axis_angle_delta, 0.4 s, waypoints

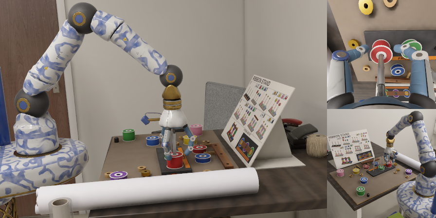R 480 -218 71, -1 1 -100, 72 69 0, 65, tips 0 -40 146, 35 20 147, -35 20 146. Base. Camera 68 -1286 449, 33 92 -20, 94 -35 -5

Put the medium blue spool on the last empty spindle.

position: 0.4 4.0 5.7; gripper: 7.0; thumb: 0.0 -0.3 0.0; index: 0.2 0.1 0.0; middle: -0.1 0.1 0.0
base: 0.0 0.0 0.0
